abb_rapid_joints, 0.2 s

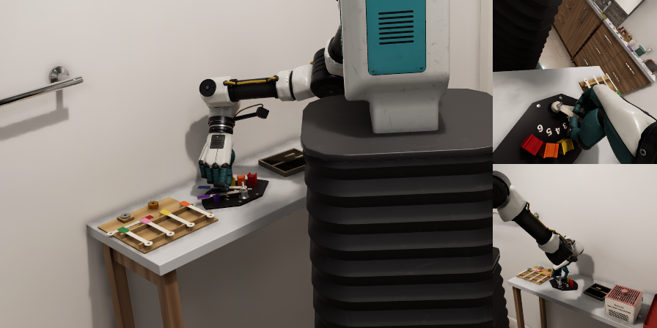R joints 12 38 68 75 -89 -98, 364 -418 23, 1 0 -100, 14 99 1, 1, tips 18 34 107, 19 56 108, 7 44 68, -10 41 61, -21 40 55. Torso joints 445. Base. Camera 81 1389 840, 12 -92 -38, -99 -9 -9
MoveAbsJ [11.5,38.5,68.5,74.7,-88.6,-97.9], vmax, fine, tool0;
g_MoveTo 0.6;
Set_thumb [17.9,34.1,106.8];
Set_index [19.0,55.7,108.1];
Set_middle [6.6,43.7,67.9];
Set_ring [-10.2,40.6,61.0];
Set_little [-21.3,40.3,54.9];
Set_torso [445.4];
Set_base [0.0,0.0,0.0];

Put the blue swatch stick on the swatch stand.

MoveAbsJ [12.2,37.9,67.2,74.0,-88.5,-98.7], vmax, fine, tool0;
g_MoveTo 0.0;
Set_thumb [17.5,36.8,105.5];
Set_index [19.4,53.1,106.6];
Set_middle [6.5,43.7,68.3];
Set_ring [-10.4,40.9,60.9];
Set_little [-20.9,40.3,54.8];
